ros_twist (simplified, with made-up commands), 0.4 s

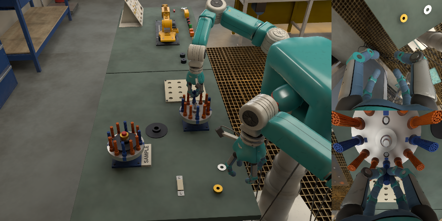R 400 -279 130, -1 -4 -100, 59 -81 3, 8, tips 0 -11 123, 11 0 123, 0 10 123, -10 0 124. L 421 295 259, 1 0 -100, 0 -100 0, 45, tips 0 29 123, 29 0 123, 0 -29 123, -29 0 123. Base. Camera 722 765 890, -14 -77 -62, -98 19 -2

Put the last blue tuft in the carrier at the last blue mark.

right_twist: {linear: {x: 0.000, y: 0.001, z: -0.002}, angular: {x: 0.00, y: 0.00, z: 0.00}}
right_gripper: {position: 0.015}
right_thumb: {thumb_x: 0.000, thumb_y: -0.009, thumb_z: -0.001}
right_index: {index_x: 0.012, index_y: 0.000, index_z: 0.001}
right_middle: {middle_x: 0.000, middle_y: 0.012, middle_z: 0.001}
right_ring: {ring_x: -0.014, ring_y: 0.000, ring_z: -0.001}
left_twist: {linear: {x: 0.000, y: 0.000, z: 0.000}, angular: {x: 0.00, y: 0.00, z: 0.00}}
left_gripper: {position: 0.045}
left_thumb: {thumb_x: 0.000, thumb_y: 0.000, thumb_z: 0.000}
left_index: {index_x: 0.000, index_y: 0.000, index_z: 0.000}
left_middle: {middle_x: 0.000, middle_y: 0.000, middle_z: 0.000}
left_ring: {ring_x: 0.000, ring_y: 0.000, ring_z: 0.000}
cmd_vel: {linear: {x: 0.000, y: 0.000}, angular: {z: 0.000}}
